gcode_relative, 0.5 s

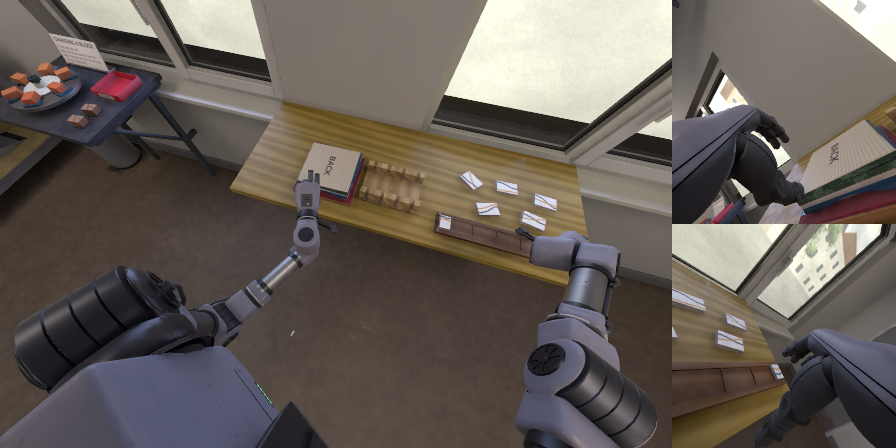R 806 -288 150, 24 -27 -93, 88 -34 32, 96, tips 15 -12 123, 26 105 124, 5 106 125, -16 106 122, -40 102 103. L 478 403 145, 50 56 -66, -51 -42 -75, 59, tips 15 -10 124, 24 -84 125, 5 -84 125, -11 -40 66, -27 -38 59. Base. Camera 204 42 797, 31 29 -91, 68 -73 0

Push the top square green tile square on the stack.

T2 G91 G1 X-10.9 Y-4.7 Z20.3 A0.0 B0.0 C0.0 S60.0
